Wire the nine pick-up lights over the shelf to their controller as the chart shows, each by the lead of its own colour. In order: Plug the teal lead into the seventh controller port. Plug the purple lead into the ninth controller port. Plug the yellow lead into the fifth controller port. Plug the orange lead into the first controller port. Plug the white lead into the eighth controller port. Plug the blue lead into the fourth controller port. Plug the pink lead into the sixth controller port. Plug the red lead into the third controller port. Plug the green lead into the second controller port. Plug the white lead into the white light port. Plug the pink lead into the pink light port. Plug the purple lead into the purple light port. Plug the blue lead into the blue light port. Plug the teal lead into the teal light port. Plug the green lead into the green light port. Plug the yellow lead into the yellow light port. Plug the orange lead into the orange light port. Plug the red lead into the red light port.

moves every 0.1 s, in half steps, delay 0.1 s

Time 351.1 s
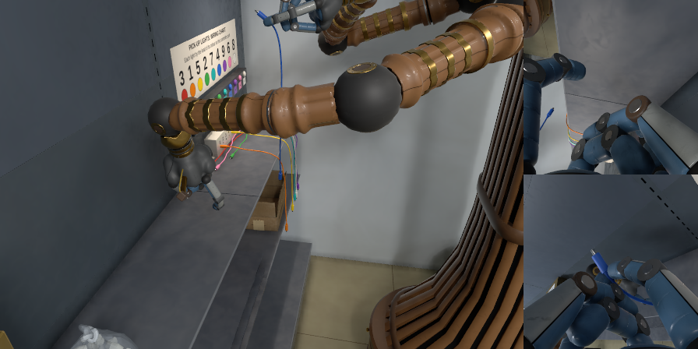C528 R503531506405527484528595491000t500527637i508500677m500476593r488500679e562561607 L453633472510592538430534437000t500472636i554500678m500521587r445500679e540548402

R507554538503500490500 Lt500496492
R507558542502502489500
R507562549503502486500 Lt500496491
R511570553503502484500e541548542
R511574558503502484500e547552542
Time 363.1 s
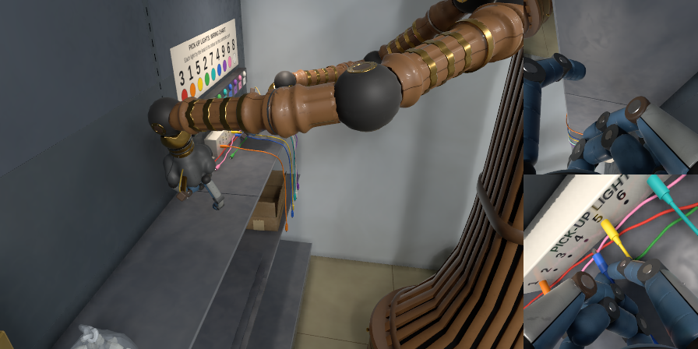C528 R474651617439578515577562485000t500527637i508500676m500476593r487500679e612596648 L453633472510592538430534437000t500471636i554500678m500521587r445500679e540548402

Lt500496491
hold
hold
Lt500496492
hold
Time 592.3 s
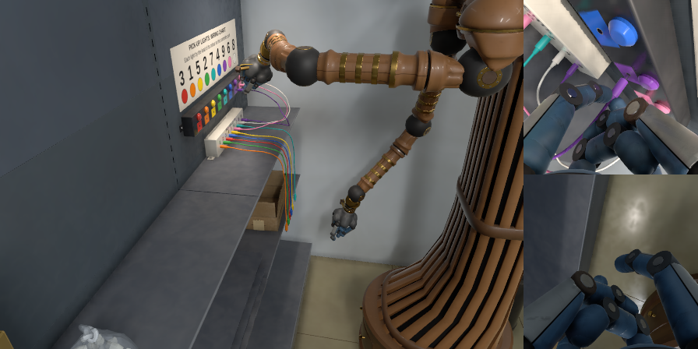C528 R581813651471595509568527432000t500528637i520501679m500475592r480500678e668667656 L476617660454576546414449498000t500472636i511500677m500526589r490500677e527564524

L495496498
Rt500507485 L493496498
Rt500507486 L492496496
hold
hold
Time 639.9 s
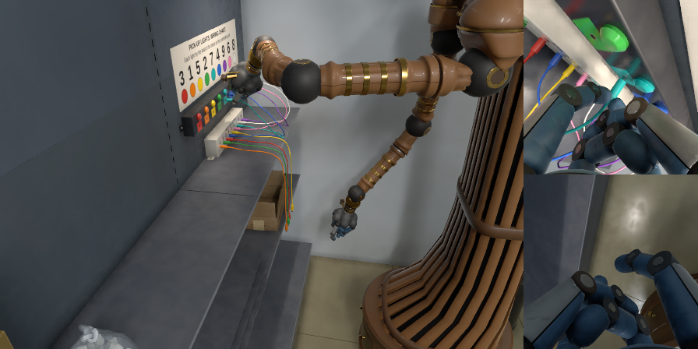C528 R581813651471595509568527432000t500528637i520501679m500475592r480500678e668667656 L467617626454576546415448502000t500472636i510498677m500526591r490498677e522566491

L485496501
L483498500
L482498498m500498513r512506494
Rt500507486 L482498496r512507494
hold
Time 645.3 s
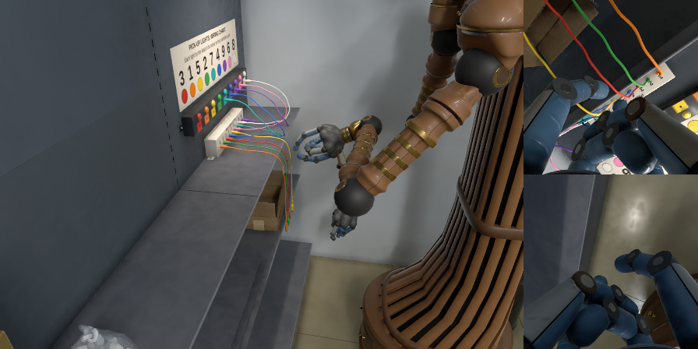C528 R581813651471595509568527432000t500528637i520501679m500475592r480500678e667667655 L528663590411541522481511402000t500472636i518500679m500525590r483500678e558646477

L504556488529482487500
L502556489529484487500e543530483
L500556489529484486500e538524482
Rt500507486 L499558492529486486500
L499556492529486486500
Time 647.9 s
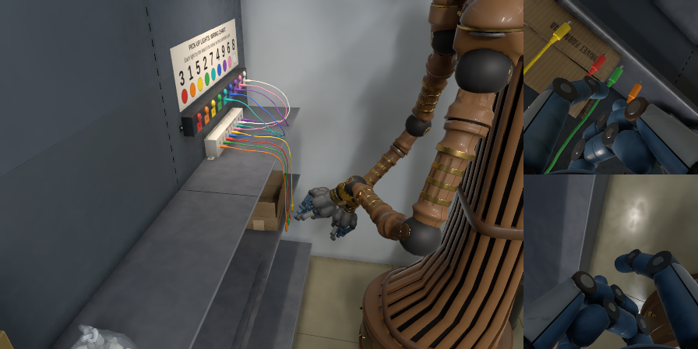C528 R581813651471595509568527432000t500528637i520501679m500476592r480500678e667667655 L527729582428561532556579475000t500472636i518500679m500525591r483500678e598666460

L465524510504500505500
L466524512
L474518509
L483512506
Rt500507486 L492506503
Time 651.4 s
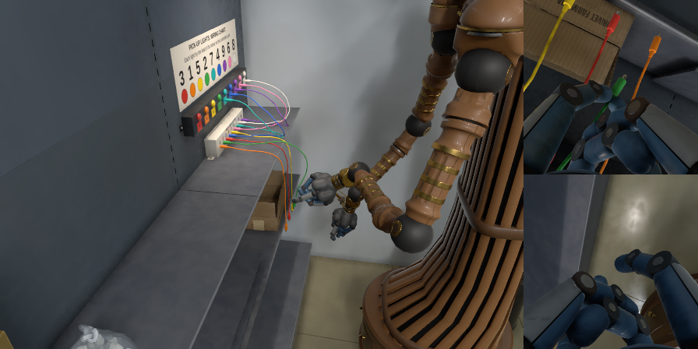C528 R581813651471595509568527432000t500528637i520501679m500476592r480500678e667667655 L525707583419553526536579451000t500472636i511500678m500525591r490500678e591664462

Rt500506485 L507410502469510521500
L506412500471510519500e476494517
L504416501471510519500
L504420501471512519500
L503424501473512518500
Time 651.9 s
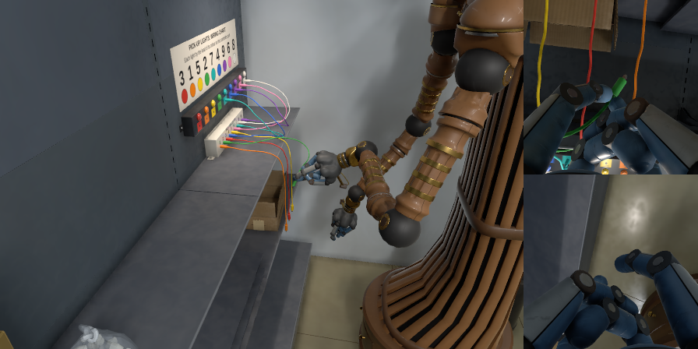C528 R581813651471595509568527432000t500527636i520501679m500475592r480500678e667667655 L526683584413544522516567427000t500472636i511500678m500525591r490500678e582661465

L500430500472514516500
Rt500507486 L498434501471514514500
L496440501471516513500
L494444502470516511500
L492448503472516510500
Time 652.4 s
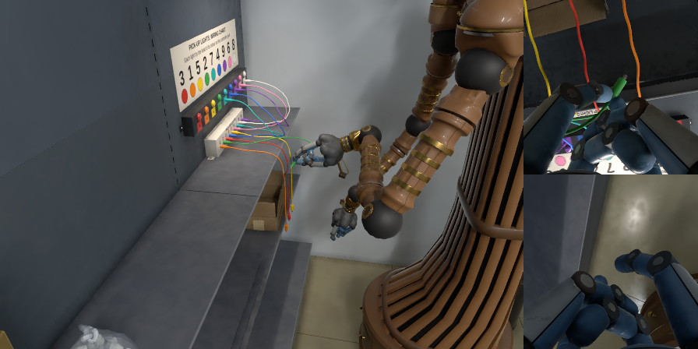C528 R581813651471595509568527432000t500528636i520501679m500475592r480500678e667667655 L526666584411539523498547412000t500472636i511500678m500525591r490500678e573655467

L492452501471518508500
L492454501471518508500
L490458501471518508500
L490458501472518506500
L491460503472520506500
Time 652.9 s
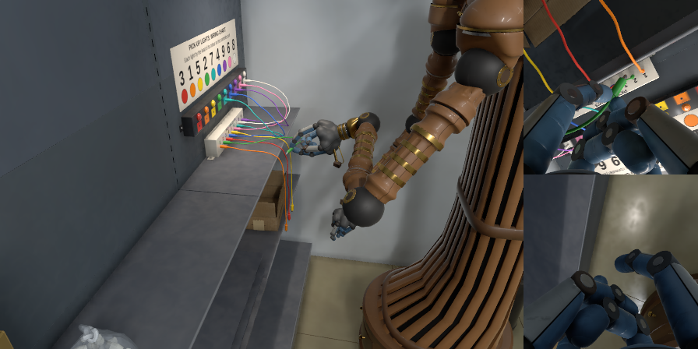C528 R581813651471595509568527432000t500527636i520501679m500476592r480500678e667667655 L523653585412538527479519404000t500472636i511500678m500525591r490500678e559645468

Rt500507486 L491458503470520506500
L490458501470518506500e448440502
L490458501470518506500
Rt500507485 L490458501470518506500
L491456503472518506500
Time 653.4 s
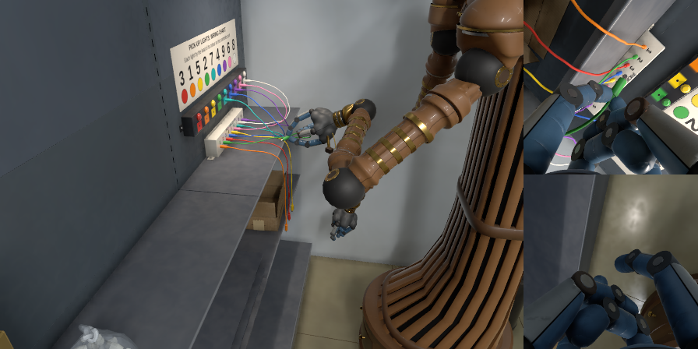C528 R581813651471595509568527432000t500528637i520501679m500475592r480500678e667667656 L520642587415541532461490408000t500472636i511500678m500525591r490500678e546629468

L492456503472520506500
L492458501470520506500
L490458501470518506500
Rt500507486 L491458503470518506500
L491458503470518506500
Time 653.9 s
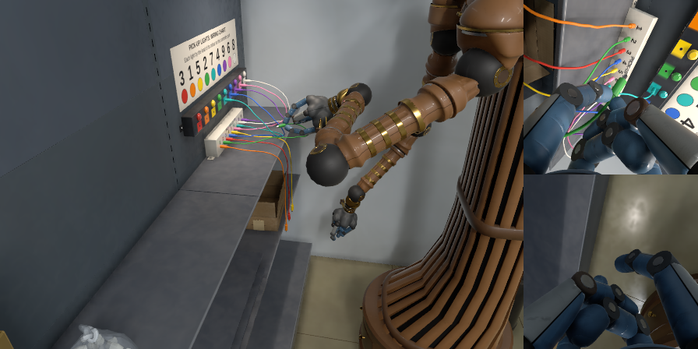C528 R581813651471595509568527432000t500528636i520501679m500476592r480500678e667667656 L517629588418546535446460426000t500472636i511500678m500525591r490500678e533608469

L490458501472518506500
L490456501472520506500
Rt500506485 L491456503470520506500
L491458503470518504500
L483460506472520504500e485418499
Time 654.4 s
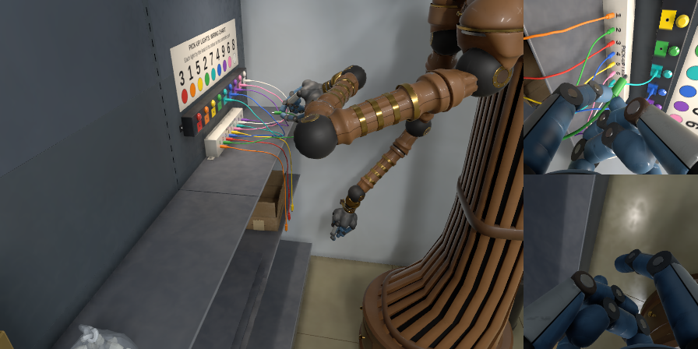C528 R581813651471595509568527432000t500528636i520501679m500475592r480500678e667667656 L514618590422551536438438452000t500472636i511500678m500525591r490500678e527588470

L474464509473522501500e490422489
L453476517475524496500
L433486526481524490500
Rt500507486 L418500531488524485500
L408510535493522481500
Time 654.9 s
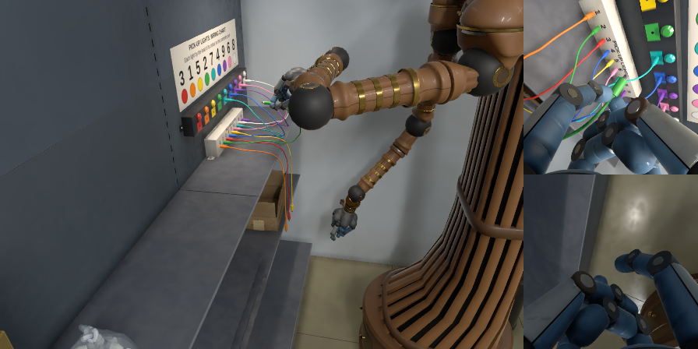C528 R581813651471595509568527432000t500527636i520501679m500475592r480500678e667667655 L503612595430560538430432479000t500472636i511500678m500525591r490500678e525573468

L406514534497520480500
L408514533500516483500
L414512526500510489500
L424508519502506495500
L443506512
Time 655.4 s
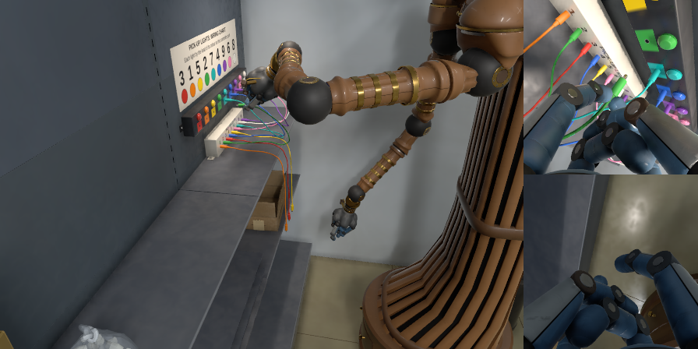C528 R581813651471595509568527432000t500528636i520501679m500475592r480500678e667667655 L478616605447572544418443494000t500472636i511500678m500525591r490500678e525571470

L460506506e497504516
L480502503501500502500
Rt500507486
hold
hold
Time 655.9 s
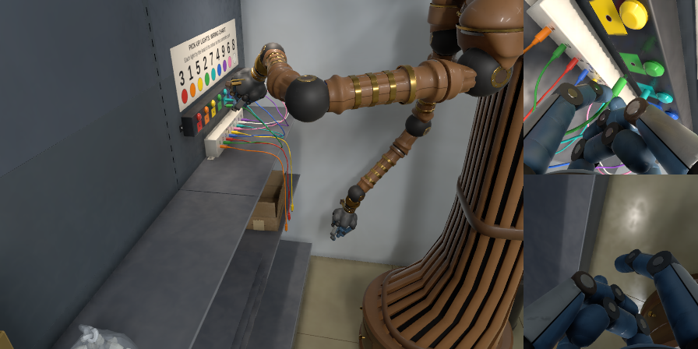C528 R581813651471595509568527432000t500528636i520501679m500476592r480500678e667667655 L469617608448572546418443495000t500472636i511500678m500525592r490500678e524571473

Rt500507485 L495500498
L490500497
L491498499503498501500
L491498499
L491498499
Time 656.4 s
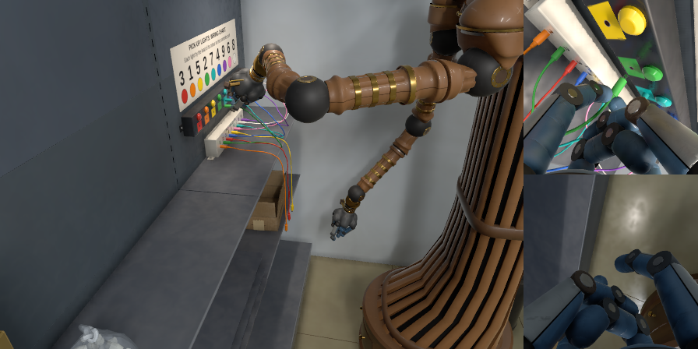C528 R581813651471595509568527432000t500528636i520501679m500476592r480500678e667667656 L467617608447571546418443494000t500472636i511500678m500525591r490500678e524571473

Rt500507486 L493498498
L497498497
L497498499
L496498499
Rt500506485 L496498501
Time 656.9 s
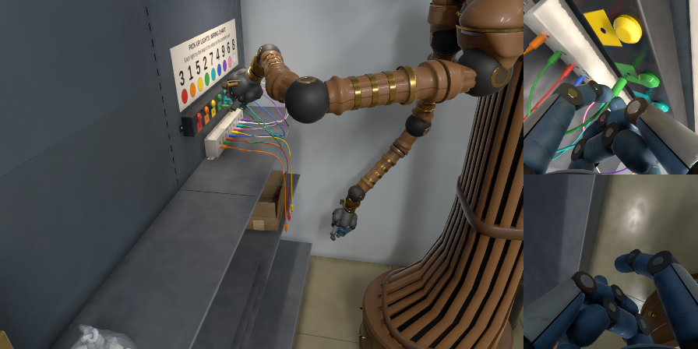C528 R581813651471595509568527432000t500528637i520501679m500476592r480500678e667667656 L465617608447571546418443494000t500472636i511500678m500525591r490500678e524572474

L497498499
L497496499
L493496498
L491496499
hold
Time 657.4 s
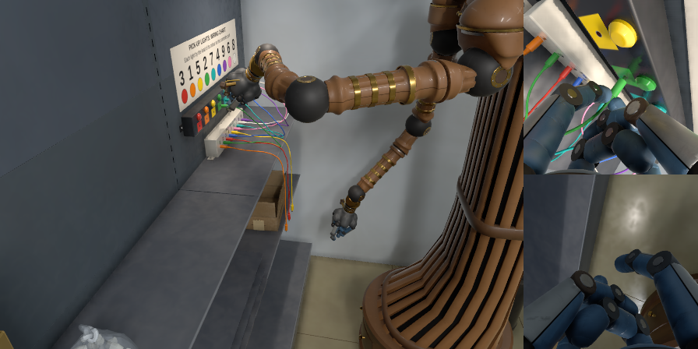C528 R581813651471595509568527432000t500527636i520501679m500475592r480500678e667667656 L463617608447571546418443494000t500472636i511499678m500525592r491499678e524572474

Rt500507486
hold
hold
L494498500
L488498502
L486498503
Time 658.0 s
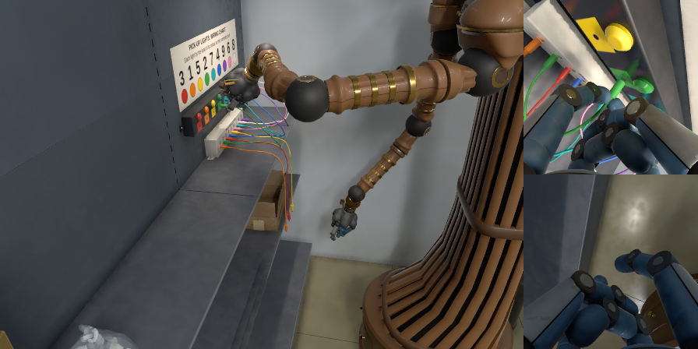C528 R581813651471595509568527432000t500528636i520501679m500475592r480500678e667667655 L462617609447571546418443494000t500472636i511497678m500525592r491497678e524572475

L484498503
L483498500m500498513
L482498496501498502500t500494486
Rt500507486 L486498496t500494485
L491500499i487506493
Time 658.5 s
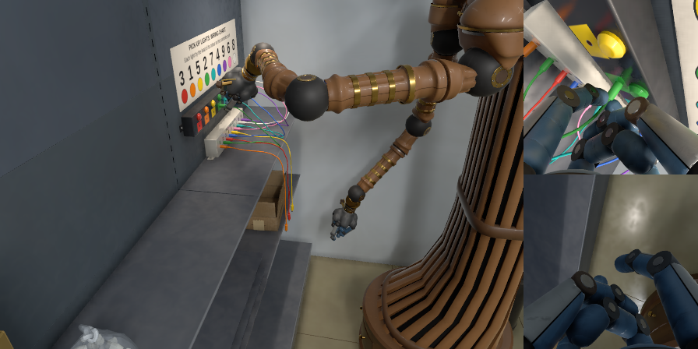C528 R581813651471595509568527432000t500528636i520501679m500476592r480500678e667667655 L460616609447571546418443494000t500472636i511493678m500524591r491493677e524571476

L497502499t500494488r514508491
Rt500507485 L506504498
L509504497
L511504496
L509502497
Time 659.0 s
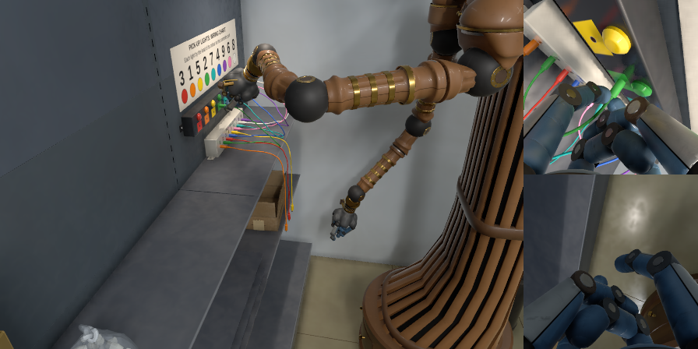C528 R581813651471595509568527432000t500528636i520501679m500475591r480500678e667667655 L461617609447571546418443493000t500472636i511498678m500525591r491499677e524572475

hold
Rt500507486
hold
Li507500501r493500501
Lt500494488
Rt500506485 Li507500501r493500501
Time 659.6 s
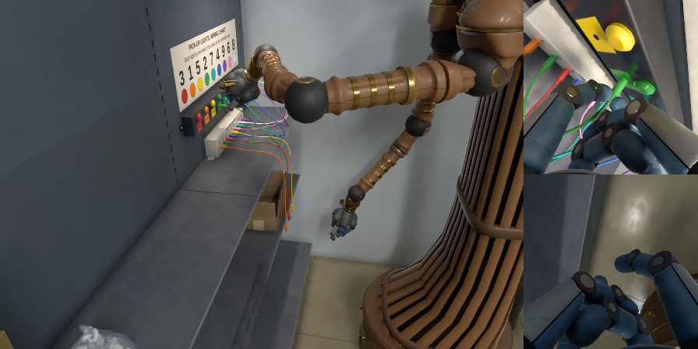C528 R581813651471595509568527432000t500528637i520501679m500476592r480500678e667667656 L462618609446571546418443493000t500472637i513501678m500524592r488501677e524572475

Lt500494486i505500500r493499500
Lt500494485i501500500r497499500
Lt500494486i499499500r499499501
Lt500494488r501500501
hold
Rt500507486 Lr501500500
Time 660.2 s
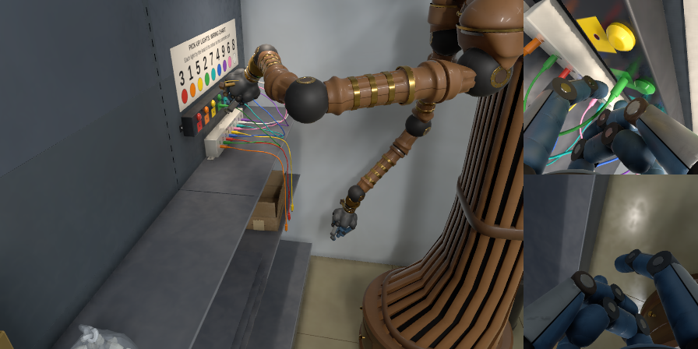C528 R581813651471595509568527432000t500527636i520501679m500475592r480500678e667667656 L462617609446571546418443493000t500472636i518500679m500524592r482500679e524572475

Lt500494488
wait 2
L523484494
L545470488t500494487e501478485
L568468482t500494486
L586476478t500494485
L596488478502498499500
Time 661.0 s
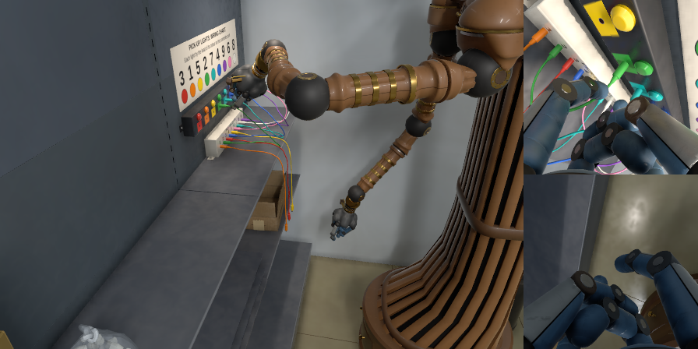C528 R581813652471595509568527432000t500527636i520501679m500476592r480500678e668667656 L471613607446571546419442493000t500472636i517500679m500524591r482500679e524569471

Rt500507486 L599504480506492498500
L593522486511482496500
L583540494516474497500
Rt500507485 L572550500518472496500t500493486
L566550502520470495500
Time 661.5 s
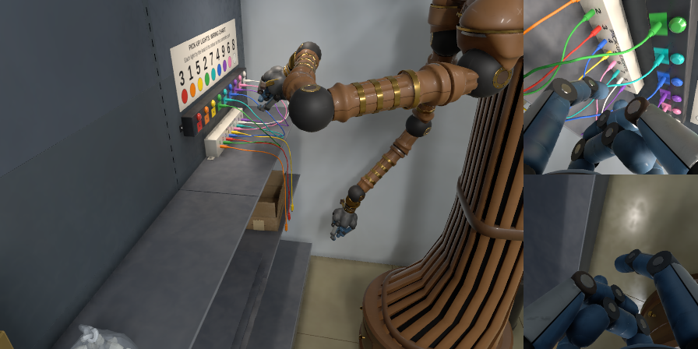C528 R581813651471595509568527432000t500528637i520501679m500475592r480500678e668667656 L496616602441567545420445478000t500472636i517500679m500525591r482500679e525577468

L565550502520470497500
L564550501520470497500
L564550501520468497500
Rt500507486 L562550501520468497500
L560552502520470497500
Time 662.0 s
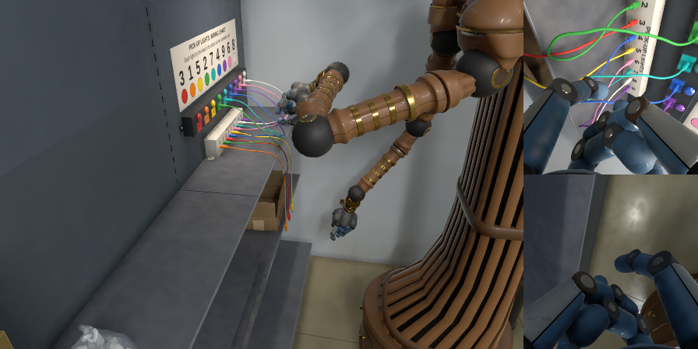C528 R581813651471595509568527432000t500528636i520501679m500476592r480500678e668667656 L514631603431561539430457443000t500472636i517500679m500525591r482500679e529602479

L556552501521470495500e526572544
L552552503521470495500
Rt500506485 L547552500521472495500t500494487
L540554500523472494500
L532552501523474494500
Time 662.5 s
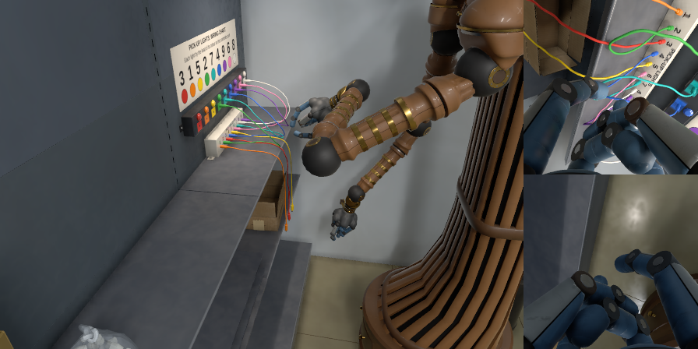C528 R581813651471595509568527432000t500528637i520501679m500476592r480500678e667667656 L527644603425558532445474420000t500472636i517500679m500524591r482500679e536619487

L526554501524474491500t500494486
L520554502526476491500t500494485
L515554501526478491500
Rt500507486 L508556499526478491500e542550492
L504556501526478491500
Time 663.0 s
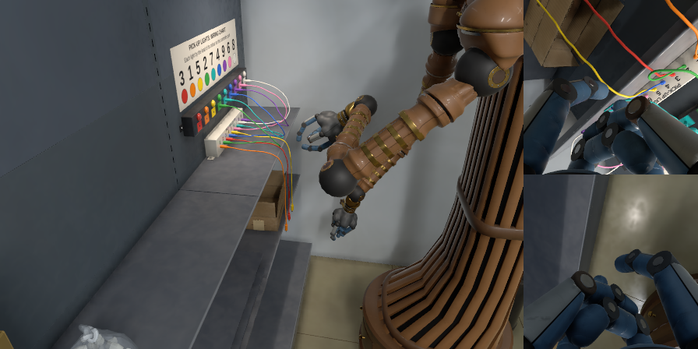C528 R581813651471595509568527432000t500527636i520501679m500475592r480500678e667667656 L533659604423558528466499406000t500472636i517500679m500525591r482500679e549637490

L503554501528480488500
L503554501528480488500t500493486
L500554500528480490500
L500556500528480490500
L503554501528480490500
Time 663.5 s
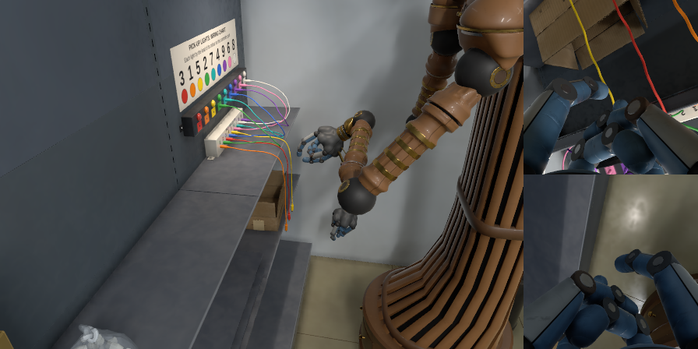C528 R581813651471595509568527432000t500528636i520501679m500475592r480500678e667667656 L533675605424559527487527405000t500472636i517500679m500525591r482500679e562651486

L503554501528480488500e547532490
L503556501528480488500
Rt500507486 L500554500528480490500
L501554502528480490500
L503554501528480488500
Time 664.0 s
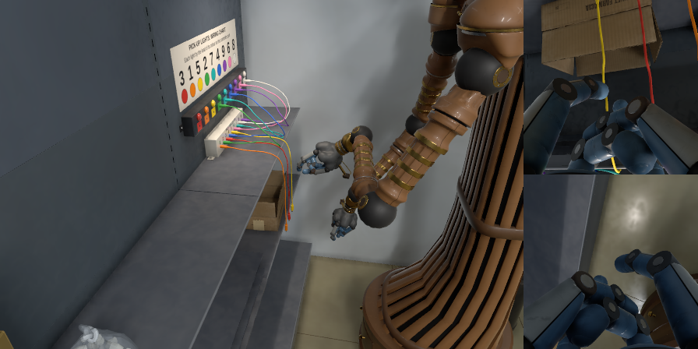C528 R581813651471595509568527432000t500528636i520501679m500476592r480500678e667667655 L533691606425560527510551415000t500472636i517500679m500524591r482500679e577661483

Rt500507485 L503556501528480488500t500494487
L502556499528480490500
L502554499528480490500
L501554502530480489500t500494486
L501554502529480487500t500494485
